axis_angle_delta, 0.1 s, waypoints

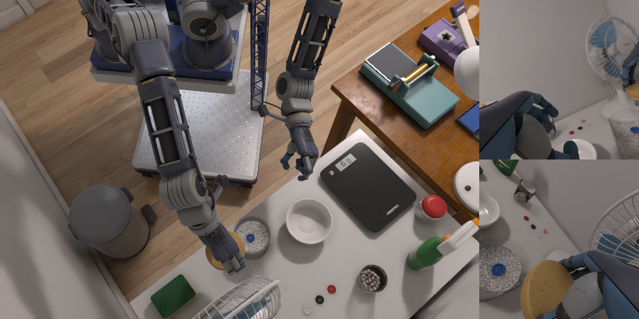R 795 277 990, 0 0 -100, 71 71 0, 81, tips 12 -11 103, 18 88 105, 3 86 105, -11 83 103. L 606 409 1009, 71 -19 -68, -63 -59 -50, 27, tips 13 -12 90, 13 -66 92, 5 -36 62, -9 -34 55. Camera 973 353 1900, -40 -8 -91, -13 99 -3

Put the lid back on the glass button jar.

right position: -1.7 1.6 0.3; rotation: 0.98 0.19 0.08 0.6; gripper: 7.1; thumb: -0.2 2.1 0.3; index: -0.1 -1.2 0.3; middle: 0.1 -1.0 0.0; ring: 0.1 -0.4 0.0
left position: 0.1 -0.1 0.0; rotation: 0.33 0.30 -0.90 0.2; gripper: 2.7; thumb: -0.1 -0.1 0.1; index: 0.1 0.0 0.0; middle: 0.0 0.0 -0.1; ring: 0.0 0.0 0.0
